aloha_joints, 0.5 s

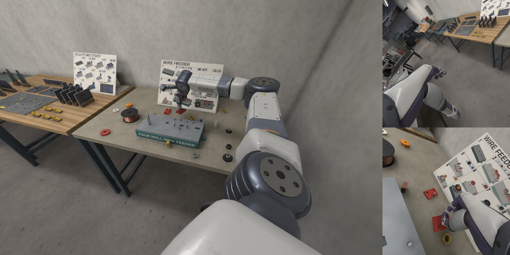R joints 101 78 -105 83 65 -60 50, 567 -604 78, -1 -1 -100, 80 -61 -1, 0, tips 14 38 124, 16 55 126, 6 44 66, -9 40 58, -21 39 53. L joints 154 38 -110 51 108 -100 11, 514 366 574, 0 0 -100, -100 0 0, 96, tips 15 12 123, 21 -106 124, 4 -106 125, -13 -107 122, -28 -104 102. Torso joints 635. Base. Head -55 40. Camera 99 -70 507, 45 -63 -64, -81 -58 0
[2.681, 0.672, -1.927, 0.897, 1.887, -1.752, 0.190, 1.00, 0.015, 0.012, 0.123, 0.021, -0.106, 0.124, 0.004, -0.106, 0.125, -0.013, -0.107, 0.122, -0.028, -0.104, 0.102, 1.760, 1.366, -1.835, 1.444, 1.137, -1.048, 0.866, 0.00, 0.014, 0.038, 0.124, 0.016, 0.055, 0.126, 0.006, 0.044, 0.066, -0.009, 0.040, 0.058, -0.021, 0.039, 0.053, 0.635, 0.000, 0.000, 0.000, -0.951, 0.691]

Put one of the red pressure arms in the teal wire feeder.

[2.681, 0.672, -1.927, 0.897, 1.886, -1.751, 0.190, 1.00, 0.015, 0.012, 0.123, 0.021, -0.106, 0.124, 0.004, -0.106, 0.125, -0.013, -0.107, 0.122, -0.028, -0.104, 0.102, 1.720, 1.444, -1.715, 1.366, 1.782, -0.966, -0.355, 0.00, 0.017, 0.052, 0.120, 0.018, 0.042, 0.121, 0.006, 0.045, 0.063, -0.010, 0.042, 0.056, -0.021, 0.040, 0.051, 0.635, 0.000, 0.000, 0.000, -0.950, 0.690]
